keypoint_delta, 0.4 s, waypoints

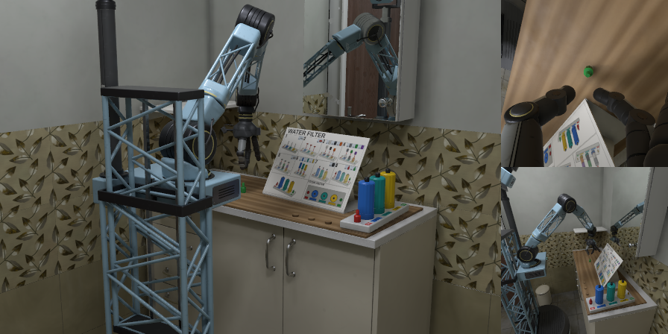R -26 498 2457, -3 99 -10, 24 10 96, 26, tips 0 -26 176, 30 123 158, 0 23 178, -30 125 156. Base. Camera 1493, 0 20 98, 100 0 0

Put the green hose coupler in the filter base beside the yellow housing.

R508579509477494493479500482t500500500i500502498m500500500r500500500 B500500500
